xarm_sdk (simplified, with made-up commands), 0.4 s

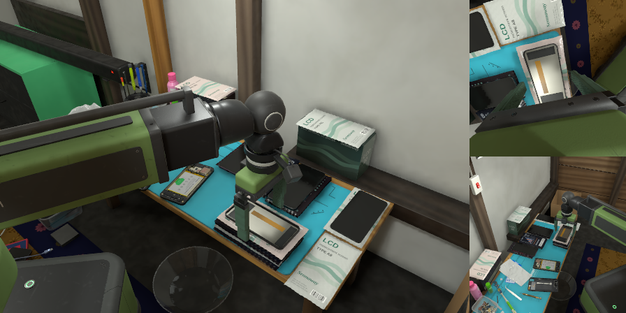R 236 -555 58, 0 0 -100, -69 73 0, 110. Camera -300 -461 635, 79 -6 -61, -10 -99 -3
arm.set_servo_cartesian([236.1, -554.8, 58.1, 179.8, 0.1, -136.7])
arm.set_gripper_position(848)

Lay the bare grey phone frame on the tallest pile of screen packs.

arm.set_servo_cartesian([236.0, -554.7, 101.3, 179.8, 0.1, -136.7])
